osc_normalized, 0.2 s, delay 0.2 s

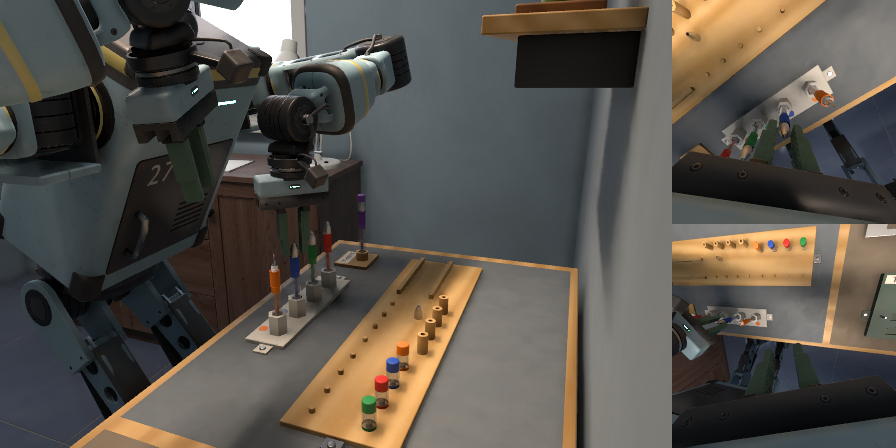R 357 -278 283, 0 25 -97, 24 -94 -24, 26. L 343 -35 123, 0 0 -100, -74 -67 0, 21. Base. Camera 742 -757 414, -39 87 -30, 92 40 -2

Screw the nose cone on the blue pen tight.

[0.000, 0.000, 0.000, 0.000, 0.000, 0.000, 0.53, 0.003, -0.001, 0.001, 0.002, -0.003, 0.675, 0.62, 0.000, 0.000, 0.000]
